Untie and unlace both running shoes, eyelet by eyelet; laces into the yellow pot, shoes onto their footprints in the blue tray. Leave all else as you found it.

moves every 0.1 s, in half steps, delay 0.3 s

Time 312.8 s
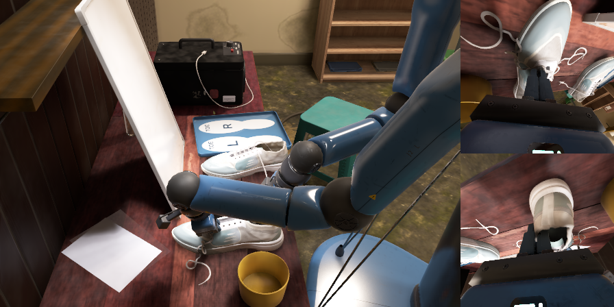C537 R519695437457590504488499401008e612633475 L490692425524589539484464592003e551626379

L505474503499500504500
L509448502501500514500
L516432496506498523500
L519434493506498523500
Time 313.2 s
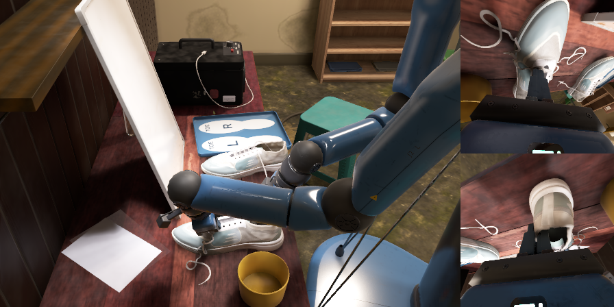C537 R519695437457590504488499401008e612633475 L491687425521590539486463592000e553627379

L515448492504500517500
L509468496502500510500
L504486499
L500496500
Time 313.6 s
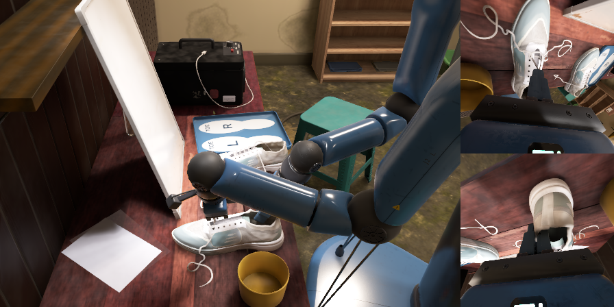C537 R519695437457590504488498401008e612633475 L494675424507590542491458590000e565631375

L500500500500500500500
hold
hold
L500480485503498505500
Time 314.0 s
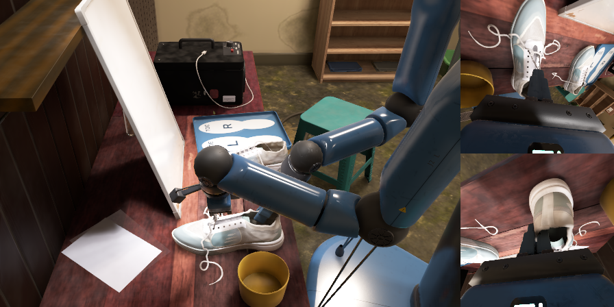C537 R519695437458590504488498401008e612633475 L494674424506590543491458590000e567631375

L502460468507496513500
L505440453511496518500
L506426441512496522500
L505420437514494523500
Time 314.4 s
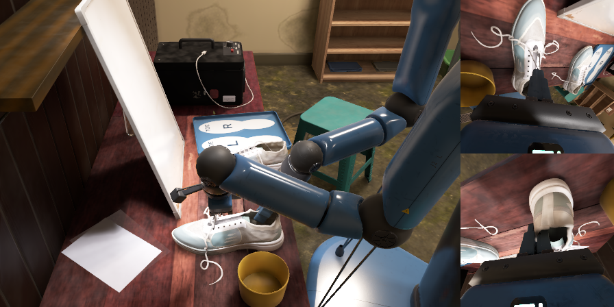C537 R519695437457590503489498401008e612633475 L495670421501589545492455589000e570632373

L505418437515494525500
L507418436515494525500
L506418435514494523500
L506420433514494523500
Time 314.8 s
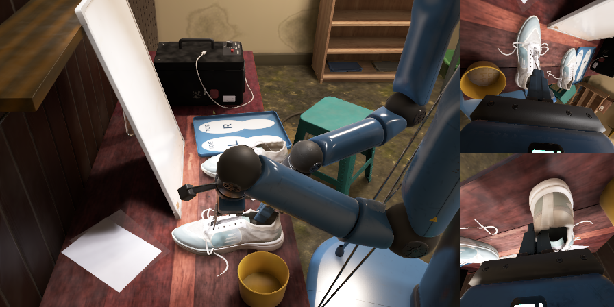C537 R519695437457590503489498401008e612633475 L496652407483583554497445584000e580633370

L508422432514494523500
L507424430516494521500
L507426428515494519500
L506428426515494519500
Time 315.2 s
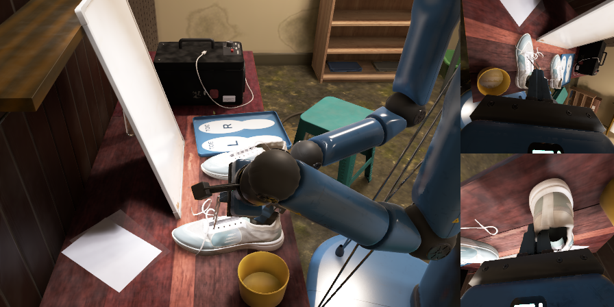C537 R519695437458591504488498401008e612633475 L498634392466571561505436577000e585633369

L508428424515494519500
L509430421517492518500
L509432419518490520500
L508434418518490522500
